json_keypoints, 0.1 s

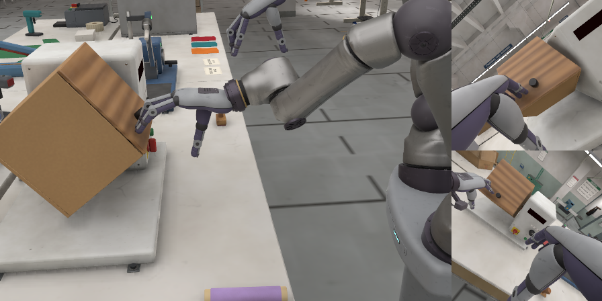R 482 -138 1168, 0 0 -100, 98 22 0, 106, tips 16 -12 136, 28 115 137, 6 116 138, -18 116 134. L 636 190 1061, 54 13 -83, -81 -19 -56, 106, tips 17 12 136, 28 -114 137, 5 -117 137, -18 -116 134. Camera 370 1065 1451, 15 -89 -42, -99 -15 -3
{"right": {"points": [481.8, -138.6, 1287.6, 420.5, -152.0, 1167.6, 543.2, -124.9, 1167.7], "thumb": [16.4, -12.1, 135.7], "index": [28.4, 114.7, 137.3], "middle": [5.5, 115.8, 137.9], "ring": [-17.6, 115.8, 133.9]}, "left": {"points": [570.9, 174.8, 1160.5, 585.5, 178.0, 1025.9, 686.9, 201.7, 1096.1], "thumb": [16.5, 12.2, 135.7], "index": [28.3, -114.4, 137.4], "middle": [5.5, -116.6, 137.1], "ring": [-17.7, -116.2, 133.8]}}

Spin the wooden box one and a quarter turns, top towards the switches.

{"right": {"points": [482.3, -138.6, 1287.4, 421.0, -152.0, 1167.4, 543.7, -125.0, 1167.4]}, "left": {"points": [590.0, 179.7, 1097.6, 593.8, 180.7, 962.2, 700.5, 205.5, 1023.7], "thumb": [16.5, 12.1, 135.8], "index": [27.8, -114.0, 137.7], "middle": [5.5, -113.0, 138.6], "ring": [-17.6, -116.0, 133.8]}}
